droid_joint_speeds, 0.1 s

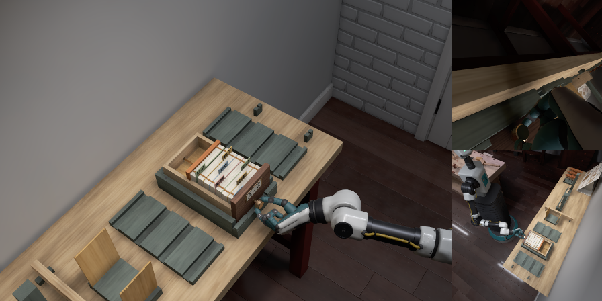R joints -3 29 99 52 -25 -141, 545 -377 920, 95 -31 0, 26 80 -54, 11, tips 14 28 124, 15 64 126, 7 45 62, -10 43 56, -22 42 51. Torso joints 416. Base. Camera 305 369 2123, 26 -58 -78, -94 -34 -6

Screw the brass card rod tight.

[0.08, -0.30, 0.09, -1.35, -0.55, 0.11, 0.85, -0.002, -0.014, 0.001, -0.001, 0.015, 0.002, 0.000, 0.000, 0.000, 0.000, 0.000, 0.000, 0.000, 0.000, 0.000, 0.000, 0.000, 0.000, 0.00]
